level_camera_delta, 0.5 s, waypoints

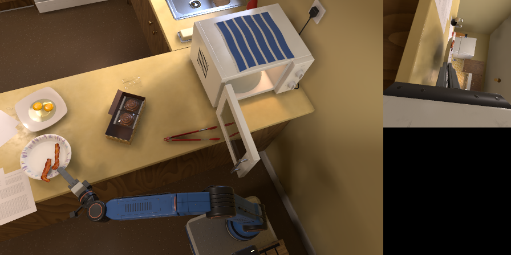R -466 1311 377, -73 16 66, -11 -99 11, 4. Camera 1367, 8 90 42, 100 -9 0

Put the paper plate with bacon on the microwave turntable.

R502495502501497501501
